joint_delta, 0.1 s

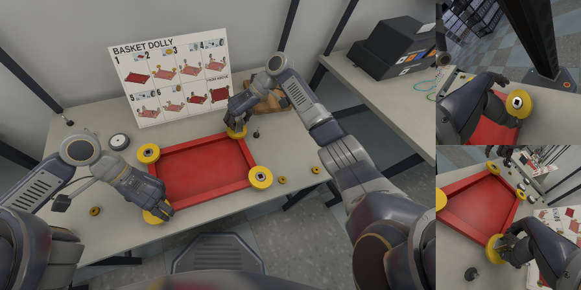R joints 19 59 -51 58 80 -94 -81, 533 -73 73, 4 2 -100, -33 95 1, 27, tips 15 25 124, 24 67 126, 7 67 125, -10 43 56, -22 41 51. L joints 87 60 -99 125 97 -92 -74, 231 183 81, -1 0 -100, 44 90 0, 89, tips 15 5 124, 24 -99 126, 7 -99 126, -10 -40 66, -21 -39 59. Torso joints 551. Base. Head 0 57. Camera 102 1 599, 54 0 -84, 0 -100 0

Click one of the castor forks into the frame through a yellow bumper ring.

R496492497483493509485485t502522493i499489497m499488496r500500500l500500500 L496500502496501500501499t500500500i500500500m500500500r500500500l500500500 B500500500
